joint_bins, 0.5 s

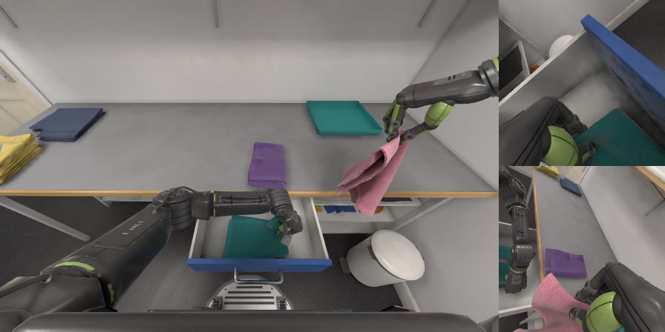R joints 74 75 -36 108 109 -91 -13, 392 -322 1120, 0 1 -100, 64 77 1, 0, tips 17 33 124, 21 48 125, 4 45 124, -13 48 122, -28 49 110. L joints 54 -1 -93 79 58 -62 -7, 333 -135 689, 0 30 -95, 0 95 30, 1, tips 20 -30 124, 21 -48 125, 5 -45 124, -12 -47 122, -28 -49 109. Torso joints 388. Base. Head 0 49. Camera 100 -3 1354, 66 0 -75, 0 -100 0

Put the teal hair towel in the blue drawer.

128 128 128 128 128 128 128 0 128 128 128 128 128 128 128 128 128 128 128 128 128 128 128 124 121 126 115 126 133 125 0 128 128 128 128 128 128 128 128 128 128 128 128 128 128 128 128 128 128 128 128 128
